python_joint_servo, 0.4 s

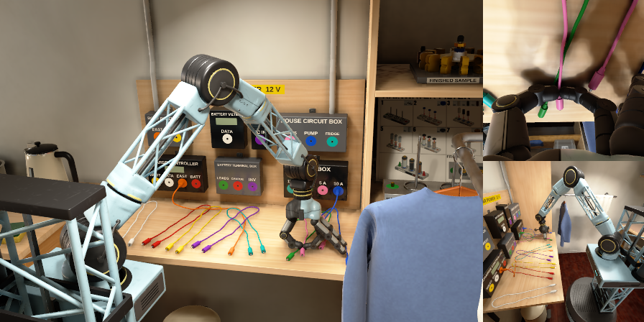R joints 39 40 6 101 -17 44 61, 580 -404 6, -13 -7 -99, 13 -99 6, 0, tips 0 -19 156, 30 122 160, 0 2 159, -30 121 160. Torso joints 461. Base. Camera -755 -720 836, 87 34 -35, 35 -94 -5
arm.servo_j([0.684, 0.693, 0.108, 1.765, -0.294, 0.776, 1.063])
arm.gripper.move(0.000)
arm.move_thumb(0.000, -0.019, 0.156)
arm.move_index(0.030, 0.122, 0.160)
arm.move_middle(0.000, 0.002, 0.159)
arm.move_ring(-0.030, 0.121, 0.160)
torso.move(0.461)
base.move(0.000, 0.000, 0.000)

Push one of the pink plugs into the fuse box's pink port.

arm.servo_j([0.679, 0.655, 0.106, 1.755, -0.284, 0.823, 1.054])
arm.move_thumb(0.000, 0.002, 0.146)
arm.move_index(0.030, 0.109, 0.169)
arm.move_middle(0.000, -0.026, 0.136)
arm.move_ring(-0.030, 0.110, 0.169)
